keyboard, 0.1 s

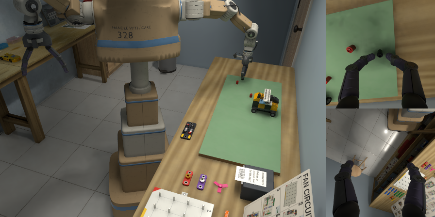R -433 457 910, 0 100 0, 99 0 16, 126, tips 0 -74 146, 0 74 147. L 527 842 1604, 0 100 0, 46 0 89, 25, tips 0 21 146, 0 -21 147. Base. Camera 892, 0 57 82, 100 0 0

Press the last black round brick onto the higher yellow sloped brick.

L> f2
